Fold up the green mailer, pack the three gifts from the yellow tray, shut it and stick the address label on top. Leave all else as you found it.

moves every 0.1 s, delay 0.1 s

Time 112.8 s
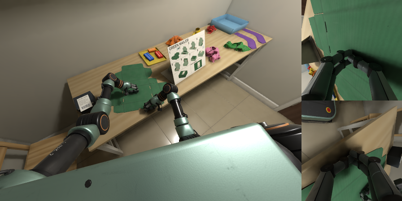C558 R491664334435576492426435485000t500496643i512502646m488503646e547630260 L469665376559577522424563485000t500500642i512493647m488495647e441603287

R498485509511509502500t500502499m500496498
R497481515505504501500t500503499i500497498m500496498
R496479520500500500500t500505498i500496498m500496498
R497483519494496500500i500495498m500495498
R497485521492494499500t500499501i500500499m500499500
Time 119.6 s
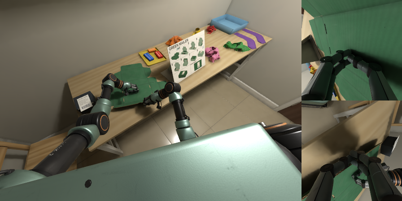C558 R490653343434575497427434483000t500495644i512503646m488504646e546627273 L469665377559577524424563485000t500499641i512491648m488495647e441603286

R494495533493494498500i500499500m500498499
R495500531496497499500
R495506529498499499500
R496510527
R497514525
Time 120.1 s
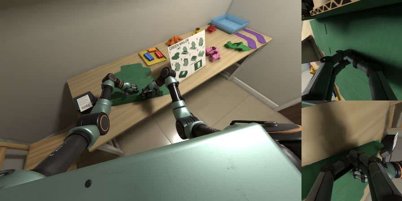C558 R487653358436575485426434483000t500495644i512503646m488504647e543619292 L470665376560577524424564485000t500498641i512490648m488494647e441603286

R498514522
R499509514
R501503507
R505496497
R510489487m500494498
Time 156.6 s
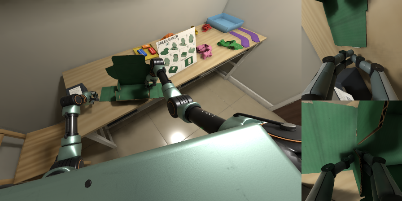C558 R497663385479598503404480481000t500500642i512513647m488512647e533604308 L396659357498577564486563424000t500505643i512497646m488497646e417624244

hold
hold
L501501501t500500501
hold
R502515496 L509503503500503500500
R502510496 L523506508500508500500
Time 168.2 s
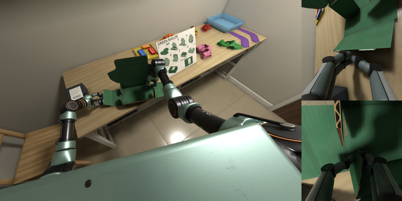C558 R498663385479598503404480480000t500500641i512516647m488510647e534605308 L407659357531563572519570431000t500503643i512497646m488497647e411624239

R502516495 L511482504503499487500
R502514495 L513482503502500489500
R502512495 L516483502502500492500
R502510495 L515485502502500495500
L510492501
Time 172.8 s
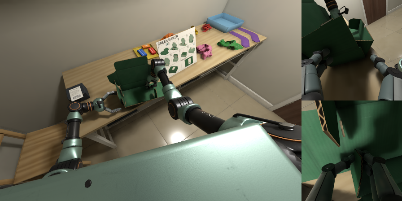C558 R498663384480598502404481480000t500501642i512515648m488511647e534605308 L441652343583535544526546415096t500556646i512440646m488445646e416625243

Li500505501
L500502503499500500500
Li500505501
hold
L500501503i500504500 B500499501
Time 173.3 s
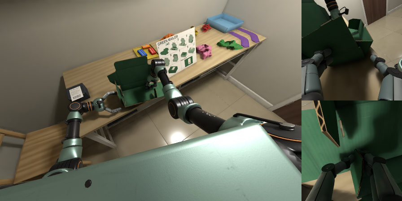C558 R498663384479598503404480480000t500501641i512515648m488511647e534605308 L441652344583535544526545415094t500556646i512444647m488445646e416625243

L499501504 B500496503
R502520499499501498500 L499501505500501500500 B499494505
R502520499499502498500 L499501506500502500500 B498492507
R501520499 L498500506 B498490508
R500520499499502497500 L497500507499502501500i500501501 B498488509
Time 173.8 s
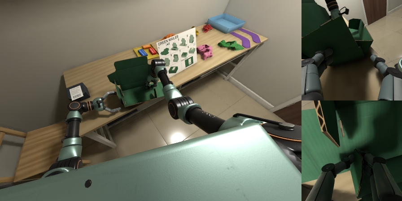C558 R498663384479598503404480481000t500501641i512515648m488511647e535606308 L440652344583535543525546415093t500556646i512446646m488445646e416624245

L496501507499503501500 B497486511
R501520499498502498500 L496501508499503500500 B497485512
R501520499498503498500 L496501508500502500500 B497485512
R500520499499503498500 L496501509500502500500 B497485512
R500520499499502498500 L496501508499503500500i500499500 B497485512
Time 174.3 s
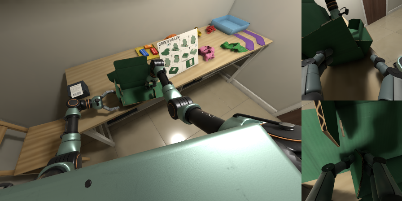C558 R497663384479598504403480485000t500501641i512515648m488511647e534606307 L437651347585535540521546414093t500556646i512447647m488445646e414622250

R500520499498502498500 L496501508499503500500 B497485512
R500520499498503497500 L496502508500502501500 B497485511
L497501507500502501500 B498487510
R501520499499502498500 L498501506499502500500i500499499 B498489509
L498501507499502500500 B498490508
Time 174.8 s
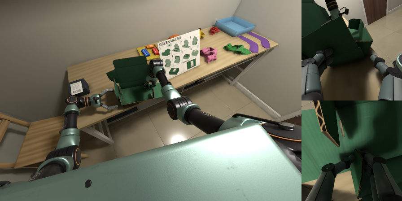C558 R496663384479598505403480489000t500501641i512516648m488511647e533606307 L435651349586535536518545413094t500556646i512445647m488445646e413619256

R501520499 L498502506 B498491507
R502520499498501497500 L499501505i500499500 B499494505
L499501504500501500500 B500497503
hold
R502520499499500498500
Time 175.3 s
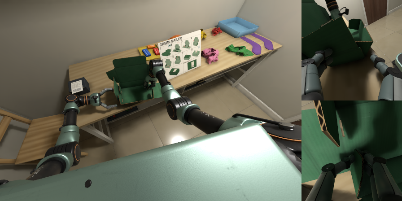C558 R495663384480598505402480491000t500501641i512516648m488511647e532606307 L434651350587535534516545412094t500556646i512445646m488445646e412618259

hold
hold
R501508502500500500500
R501513501
R501515501
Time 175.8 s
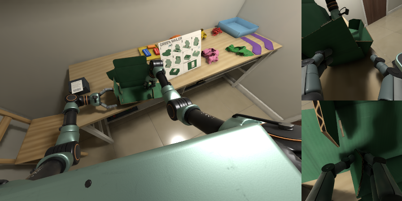C558 R496663384478597506403479491000t500500642i512515648m488511647e533607305 L434652350587535534516545412094t500556646i512445646m488445646e412618258

hold
hold
hold
L509502491500494500500t500501499m500499500
L518502482502489501500t500502499i500498500m500498500
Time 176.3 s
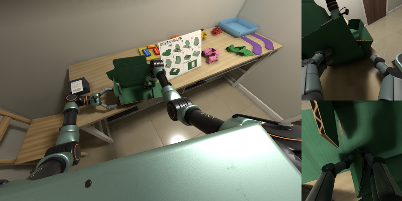C558 R495663384478597506403478491000t500501641i512515648m488511647e533607305 L434651350587535534516545412094t500556646i512444646m488445646e412618258

R502514498 L526499486506487499500i500498501
L528496499509488498500t500499500i500501501m500501500
L523495507507492499500t500494501i500506501m500505501
L516495509503495501500t500492501i500508501m500507501
L509496508500497501500t500491501i500510501m500507501
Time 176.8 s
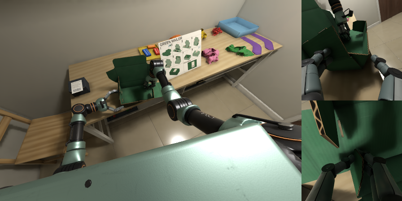C558 R495663384478597506403478491000t500501641i512515648m488511647e533607306 L445650347579530554534553422095t500556645i512442647m488445647e421627239

L506498506499498501500t500493500m500507500
L505499506499499501500t500495500i500506500
L505499506498499500500t500495500i500505500m500506500
L505499506498499500500t500495500i500506500m500506501
L505500505t500494500i500506500m500507501
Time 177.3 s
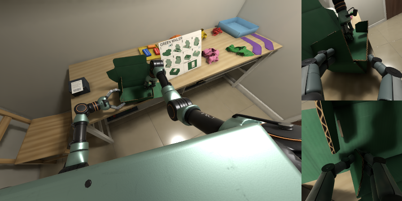C558 R496663384478597506403479491000t500500641i512515648m488511647e533607306 L447648349575530559539553424078t500546646i512451647m488452646e424628239

L503501505498500502500t500494499i500507500m500507500
L503501505498501503500t500494499i500506500m500507500
L503501506497501503500t500492499i500508500m500509500
L503501506497501503500t500492499i500509499m500510500
L504502506496501503500t500492499i500509499m500510500
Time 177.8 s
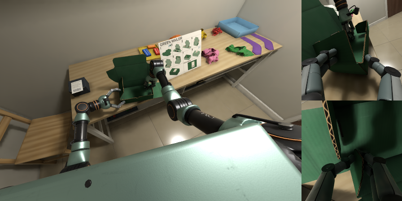C558 R496663384478597506403479491000t500500642i512515648m488511647e533607306 L447648351573534560538553424065t500540645i512458647m488458646e425628240

L504503505495502504500t500495500i500506500m500508500
L505504505492503506500i500505500
L506506504489503507500t500495500
L506506504491503505500i500503500m500508501
Lm500508501
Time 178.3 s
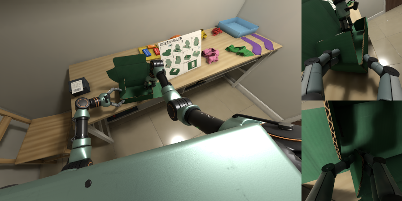C558 R496663385478597507403479491000t500500642i512515648m488511647e533607306 L448647352569546555532549419058t500537645i512465646m488459645e427627244

Lt500497500m500507501
Lt500498500i500499500
R501513499 L504507503496501500500t500499500m500506501
R501505500499500499500 L506508503489501502500t500500499i500498500m500505501
R501497502500500500500 L508509503481502505500t500503500i500496500m500502501
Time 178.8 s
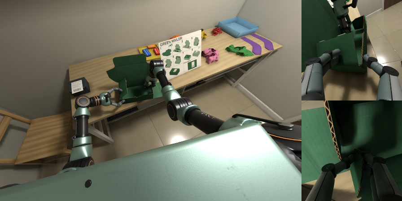C558 R496663385478597506403479491000t500500642i512515648m488511647e533607306 L448647352569549554531547417058t500537646i512465646m488459646e428627245

R500496503 L507509502480502505500t500506500i500494500m500500501
L504509499483501504500t500506500m500500501
L502509496489501503500m500503501
R499499499 L500507497494503503500t500501500m500507501
R500509496499499499500 L499506498496511509500m500509501
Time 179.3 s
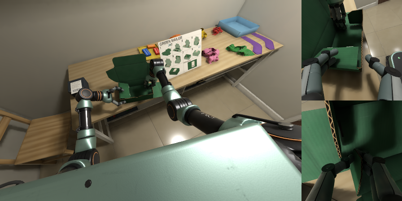C558 R495662384478597507403478491000t500499643i512514648m488511648e533606304 L450649351565565540527530409070t500543645i512459646m488452646e431625251

R501517495498499499500 L499506500497520518500t500501500i500498500m500508501
R501516495 L498506501498525522500m500508501
L497506501500526521500t500505500i500494500m500504501
L494507501502528519500t500507500i500493500m500500501
L491509502504529516500t500499500i500501500m500506500
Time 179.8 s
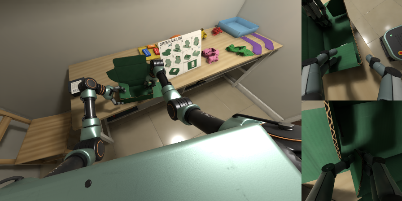C558 R495663385477597506403478491000t500500642i512515648m488511647e533606306 L449651351552583519481533408073t500546645i512455646m488455647e436619266

L489509507507528514500t500497500i500503500
L489509512510527512500t500495500i500504500m500501500
L490508516510527511500t500489500i500511500m500497500
L491507518510527510500t500488500i500512500m500496500
L492505518510527509500t500488500i500512500
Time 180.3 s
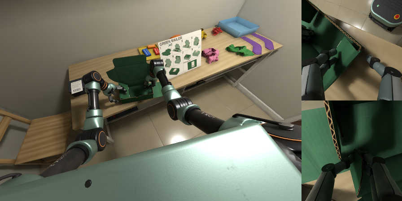C558 R495663385477597507403478491000t500500642i512515648m488511647e533606306 L444655357539592511431537437065t500539645i512461646m488453647e436613274

L493505516509526509500t500500499i500499500m500504500
L494505514508523509500t500501500i500501500m500506500
L497506512505519509500t500502500
L500508508502511509500t500496500i500508500m500507500
R501514495 L503511503499504509500
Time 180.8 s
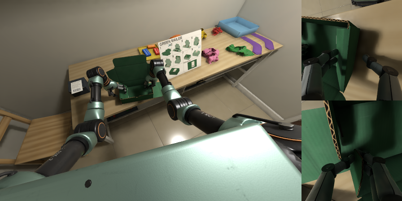C558 R495663385477597506403478491000t500500642i512515648m488510647e533606306 L441657364528595509407530477058t500535645i512461646m488458647e438608281

R500505497499500499500 L502512500498500507500t500495499i500508499m500505499
R500497498500500499500 L501511500499500504500t500495499i500509499m500505499
R499496499 L501507500499500499500t500494499i500509499m500506499
L502502499498500496500t500494499i500509499m500506500
L501498499499500496500t500493499i500509499m500506500
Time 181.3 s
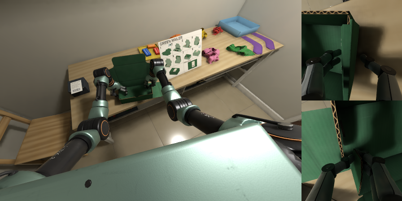C559 R495662383478597506403478491000t500499643i512514648m488511648e533606303 L442662363523597506405524478041t500527644i512470646m488466646e440607280

Lt500493499i500509499m500507500
Rt500518489i500478489m500478488 Lt500493499i500509499m500507499
Lt500492498i500510498m500507499
Lt500490498i500510498m500507499
L501499499t500490497i500510498m500506499
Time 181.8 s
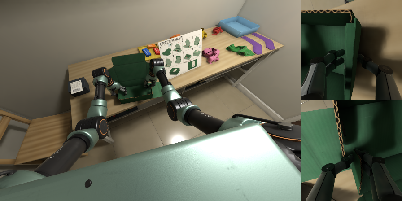C558 R495662383478597506403479491000t500499643i512513648m488511648e533606304 L443662363525597506406526477026t500520644i512477646m488476645e439607281

Lt500489497i500510498m500506499
Lt500489497i500510498m500506499
L501498499501500496500t500488497i500510498m500506499
L500497499502500491500t500487496i500511497m500506499
L499497499503500489500t500486495i500513496m500508498
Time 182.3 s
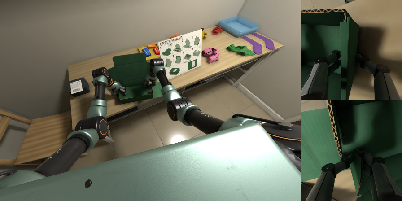C558 R496662383478597506403479491000t500499643i512514648m488510648e533606304 L443662363529596506407529478016t500515644i512482646m488481645e437607280

L499497499503500490500t500485494i500514495m500509497
L500498499502500494500t500485494i500515495m500510497
L501498499t500485494i500515495m500510497
Lt500485493i500514495m500510497
Lt500484493i500514495m500509497
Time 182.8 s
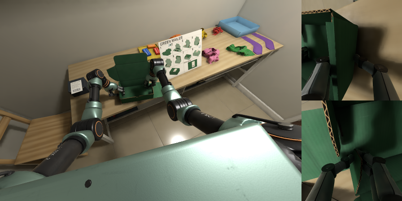C558 R496662384478597506403479492000t500499643i512514648m488510647e533606304 L442661363539592509411540479006t500510643i512488645m488487644e434608279

Lt500483492m500509497
L502499499500500501500t500482491i500514494m500510496
Rm500480490 L504500500498501509500t500481491i500516494m500511496
L505500501495501518500i500516493
L507500502494501523500
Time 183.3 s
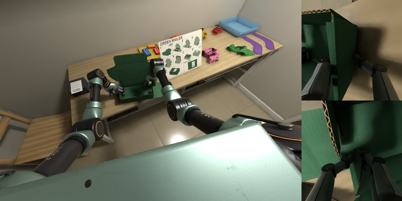C558 R496662384478597506403479492000t500499643i512515648m488510647e534606304 L443662363531595507408532478004t500510643i512489646m488488644e439607281

L506500501495502522500
L504499500498501514500t500479489i500514494m500508497
L502498500499500506500
hold
hold
